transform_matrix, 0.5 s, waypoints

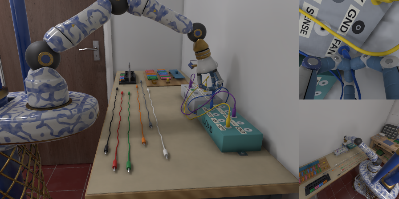R 708 84 940, 34 -1 -94, 94 0 34, 0, tips 0 -3 132, 7 5 132, -7 4 131. Base. Camera 361 -862 1215, 8 95 -31, 100 -8 0
matrix: 0.003 0.940 0.342 0.708 1.000 0.000 -0.010 0.084 -0.010 0.342 -0.940 0.940; gripper: 0.000; thumb: 0.000 -0.003 0.132; index: 0.007 0.005 0.132; middle: -0.007 0.004 0.131
base: 0.000 0.000 0.000

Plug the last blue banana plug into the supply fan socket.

matrix: 0.002 0.942 0.336 0.708 1.000 0.001 -0.010 0.084 -0.009 0.336 -0.942 0.918; thumb: 0.000 0.005 0.126; index: -0.006 -0.004 0.123; middle: 0.005 -0.003 0.123
